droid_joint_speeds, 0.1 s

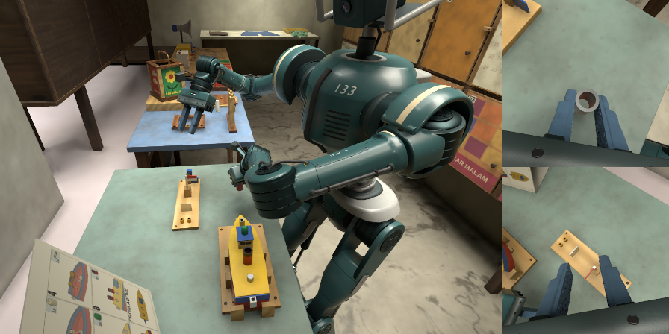R joints 2 66 14 132 -100 81 2, 401 -295 1063, 50 34 -80, 57 -82 0, 33. L joints 77 -7 -113 101 -131 41 40, 254 -215 867, 2 -59 -81, -100 -5 0, 23. Torso joints 438. Base. Camera 556 514 1441, -36 -76 -54, -91 41 2

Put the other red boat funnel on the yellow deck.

[0.01, 0.01, -0.01, 0.00, 0.00, 0.00, 0.01, 0.70, 0.54, 0.23, 0.30, -0.07, 1.26, -0.06, -0.94, 1.00, -0.001, 0.000, 0.000, 0.00]
